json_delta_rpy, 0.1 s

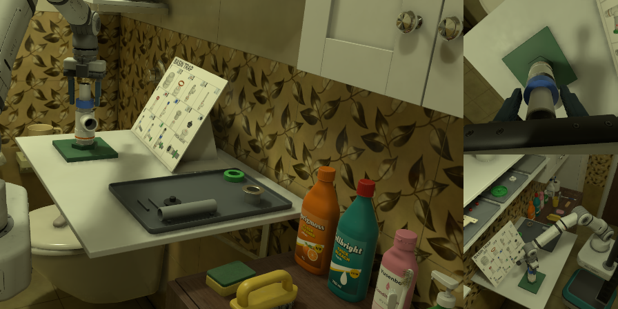R 338 563 156, 0 0 -100, 95 -32 0, 61. Base. Camera 159 -966 525, 38 87 -31, 93 -37 9

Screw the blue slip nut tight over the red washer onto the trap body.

{"arm": {"rotation": {"roll": 0.0, "pitch": 0.0, "yaw": 11.9}}}
